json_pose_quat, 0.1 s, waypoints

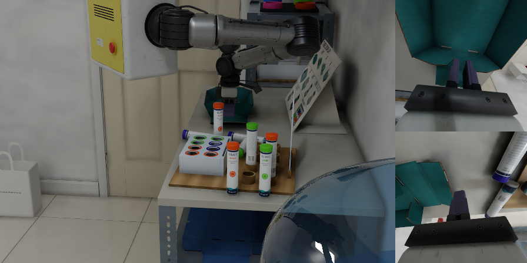R 327 -84 932, 0 0 -100, -58 -81 0, 0. L 528 205 939, 0 0 -100, -81 58 0, 12. Base. Camera -742 -1607 1528, 49 80 -34, 85 -53 0
{"right": {"position": [0.327, -0.084, 0.932], "rotation": [0.001, -0.952, 0.305, 0.002], "gripper": 0.000}, "left": {"position": [0.528, 0.205, 0.939], "rotation": [0.000, 0.458, -0.889, 0.001], "gripper": 0.012}, "base": [0.000, 0.000, 0.000]}

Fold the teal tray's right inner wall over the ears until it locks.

{"right": {"position": [0.327, -0.083, 0.932], "rotation": [0.001, -0.954, 0.301, 0.000]}, "left": {"position": [0.529, 0.204, 0.950], "rotation": [-0.001, 0.458, -0.889, 0.000], "gripper": 0.020}}
